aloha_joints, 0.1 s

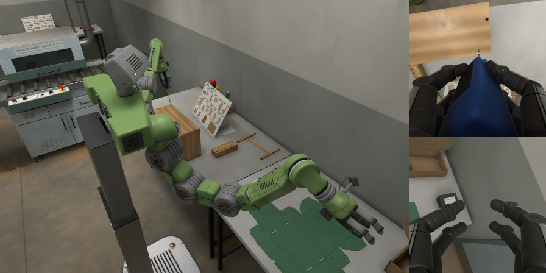R joints 60 35 48 60 33 -107 75, 425 -788 538, 40 -71 -57, -35 -70 63, 35, tips 19 -25 146, 18 26 147, -18 25 147, -18 -25 146. L joints 53 53 58 11 67 -150 -86, 460 655 449, 15 5 -99, 14 99 8, 19, tips 23 16 144, 18 -19 145, -18 -14 144, -18 16 144. Torso joints 754. Base. Camera -179 -952 1211, 40 70 -59, 85 -52 -4
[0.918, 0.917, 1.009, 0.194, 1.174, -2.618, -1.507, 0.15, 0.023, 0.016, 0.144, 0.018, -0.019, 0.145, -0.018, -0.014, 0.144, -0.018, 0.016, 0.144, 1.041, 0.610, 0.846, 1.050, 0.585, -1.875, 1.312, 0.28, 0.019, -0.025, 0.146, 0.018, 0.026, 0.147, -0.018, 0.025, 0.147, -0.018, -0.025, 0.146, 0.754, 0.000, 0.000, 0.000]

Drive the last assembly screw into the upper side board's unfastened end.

[0.952, 1.071, 0.826, 0.159, 1.135, -2.599, -1.507, 0.04, 0.020, -0.015, 0.126, 0.015, 0.027, 0.114, -0.021, 0.029, 0.107, -0.021, -0.028, 0.113, 1.042, 0.612, 0.843, 1.049, 0.584, -1.873, 1.311, 0.28, 0.019, -0.025, 0.146, 0.018, 0.026, 0.147, -0.018, 0.025, 0.147, -0.018, -0.025, 0.146, 0.754, 0.000, 0.000, 0.000]
